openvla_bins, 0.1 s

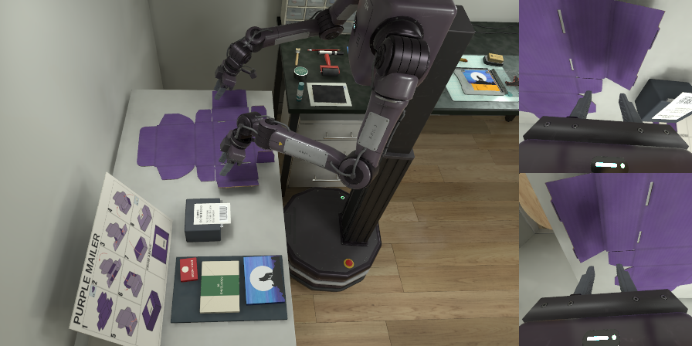R -167 -320 1589, -47 54 69, 11 82 -56, 40. L -124 -24 1363, -46 61 64, 12 76 -64, 50. Base. Camera 1157, 5 -61 -79

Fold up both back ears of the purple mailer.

119 130 127 122 129 127 92 119 129 128 134 128 128 96 128 128 128
